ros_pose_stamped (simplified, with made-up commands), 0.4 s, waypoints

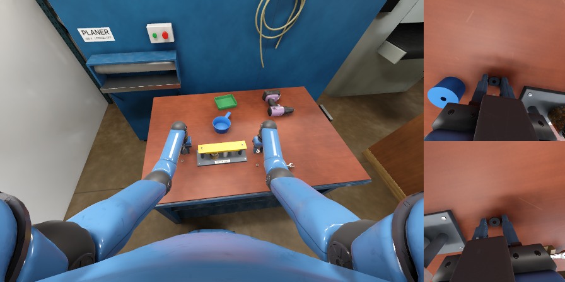R 611 -289 14, 0 0 -100, 11 -99 0, 34. L 606 165 13, 0 0 -100, 11 -99 0, 30. Base. Head 0 55. Camera 102 0 845, 57 0 -82, 0 -100 0
right_pose: {position: {x: 0.6110, y: -0.2886, z: 0.0135}, orientation: {x: 0.998, y: 0.055, z: -0.001, w: 0.001}}
right_gripper: {position: 0.0335}
left_pose: {position: {x: 0.6059, y: 0.1645, z: 0.0125}, orientation: {x: -0.998, y: -0.055, z: 0.000, w: 0.000}}
left_gripper: {position: 0.0295}
base: {forward: 0.0000, left: 0.0000, turn_left: 0.000}
head: {pan: -0.002, tilt: 0.962}

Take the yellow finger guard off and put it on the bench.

right_pose: {position: {x: 0.6114, y: -0.2885, z: 0.0210}, orientation: {x: 0.998, y: 0.056, z: -0.002, w: 0.002}}
right_gripper: {position: 0.0336}
left_pose: {position: {x: 0.6053, y: 0.1650, z: 0.0213}, orientation: {x: -0.998, y: -0.055, z: 0.001, w: 0.000}}
left_gripper: {position: 0.0336}
base: {forward: -0.0001, left: 0.0001, turn_left: 0.000}
